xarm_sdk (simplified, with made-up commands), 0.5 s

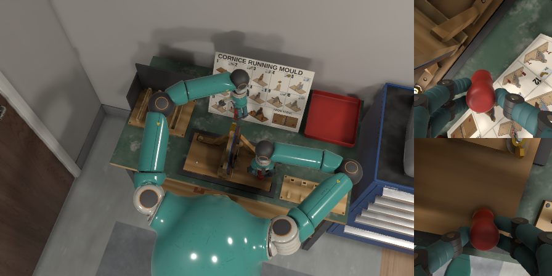R 364 -112 78, 1 -2 -100, 29 -96 2, 23, tips 0 -21 145, 12 20 146, -12 19 146. L 559 40 196, 1 0 -100, 79 61 0, 24, tips 0 20 145, 12 -21 146, -12 -20 146. Base. Camera -292 -128 1718, 41 15 -90, 28 -96 -3
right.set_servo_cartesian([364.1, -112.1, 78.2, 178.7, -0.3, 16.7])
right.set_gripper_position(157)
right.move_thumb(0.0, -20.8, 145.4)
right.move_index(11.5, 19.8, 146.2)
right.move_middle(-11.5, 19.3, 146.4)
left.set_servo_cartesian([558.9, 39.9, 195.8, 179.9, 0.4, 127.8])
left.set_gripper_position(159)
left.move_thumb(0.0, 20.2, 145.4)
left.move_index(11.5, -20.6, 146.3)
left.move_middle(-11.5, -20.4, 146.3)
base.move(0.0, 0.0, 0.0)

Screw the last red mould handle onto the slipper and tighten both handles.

right.set_servo_cartesian([363.6, -114.2, 76.3, 178.5, -0.1, 16.6])
right.set_gripper_position(58)
right.move_thumb(0.0, -7.5, 141.0)
right.move_index(11.5, 9.3, 142.8)
right.move_middle(-11.5, 10.4, 143.6)
left.set_servo_cartesian([497.5, 78.5, 256.7, 180.0, 0.4, 125.7])
left.set_gripper_position(61)
left.move_thumb(0.0, 8.6, 141.4)
left.move_index(11.5, -11.0, 143.0)
left.move_middle(-11.5, -11.8, 143.6)
base.move(0.0, 0.1, 0.0)
